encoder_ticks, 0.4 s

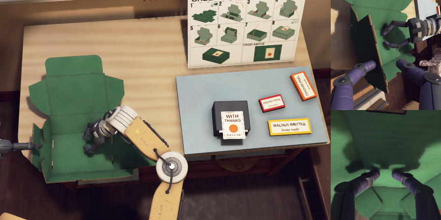R joints 104 20 -92 70 -63 29 -35, 498 -56 18, -4 59 -80, -100 -7 0, 20, tips 0 -19 146, 0 18 147. L joints 132 43 -106 112 -38 23 -96, 443 86 155, 21 -70 -69, -15 -72 68, 35, tips 0 26 146, 0 -25 146. Torso joints 275. Base. Camera 65 -317 1389, 37 -2 -93, -3 -100 1
3230,2276,1007,2849,1332,2377,1653,20,0,-19,146,0,18,147,3545,2539,842,3318,1621,2308,953,35,0,26,146,0,-25,146,275,0,0,2048

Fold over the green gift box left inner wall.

3221,2275,1004,2855,1334,2365,1656,41,0,-22,147,0,36,151,3526,2432,854,3291,1651,2250,1015,33,0,25,146,0,-23,146,274,0,0,2048
